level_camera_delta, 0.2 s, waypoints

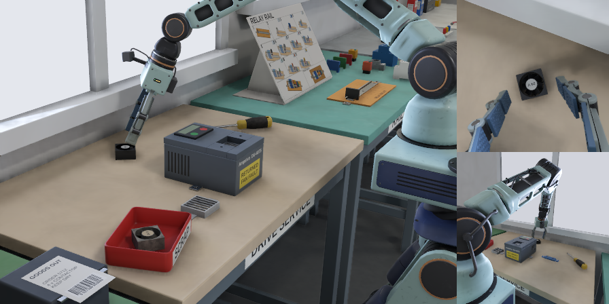R -224 526 1476, -39 92 -7, -15 0 99, 80. Base. Camera 593, 1 36 93, 100 -3 0

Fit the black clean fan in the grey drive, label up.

R498503501500499500500 B500499500
